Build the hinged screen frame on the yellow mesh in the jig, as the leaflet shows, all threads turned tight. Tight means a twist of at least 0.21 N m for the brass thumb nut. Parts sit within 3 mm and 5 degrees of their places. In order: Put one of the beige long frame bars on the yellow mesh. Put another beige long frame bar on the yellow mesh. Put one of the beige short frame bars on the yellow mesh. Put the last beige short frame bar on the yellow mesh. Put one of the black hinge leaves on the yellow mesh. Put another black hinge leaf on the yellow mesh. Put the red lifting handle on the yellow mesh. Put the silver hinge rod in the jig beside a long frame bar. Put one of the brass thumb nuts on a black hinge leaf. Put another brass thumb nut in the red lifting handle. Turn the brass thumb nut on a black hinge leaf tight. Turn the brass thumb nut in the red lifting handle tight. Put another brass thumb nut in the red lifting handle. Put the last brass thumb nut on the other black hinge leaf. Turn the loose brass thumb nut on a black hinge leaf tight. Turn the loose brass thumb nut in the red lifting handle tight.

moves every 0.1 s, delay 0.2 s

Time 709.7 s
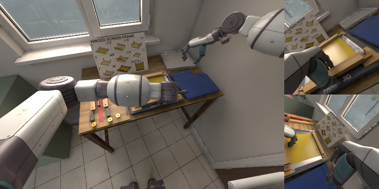C554 R580602396500600500418500557050t522523653i530593655m506593654e657536286 L527645347499600499529499404024t522465653i530421654m506420654e419585314 E492554

hold
L500500500
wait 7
Lt503471490i499519494m501509497
Lt501486497i499509498m500505499
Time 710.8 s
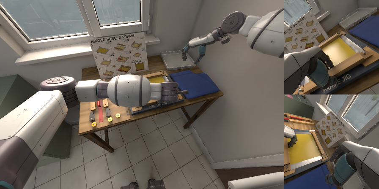C554 R580602396500600500418500557050t522523653i530593655m506593654e657536286 L527645347499600499529499404024t521465653i530421654m506420654e419585314 E492554

L500501499t500501500i501500500m499500500
Li501500500m499500500
Li500499500m500499500
Lt500501500
Li500499500m501499500
Lt500505500i500495499m500495499
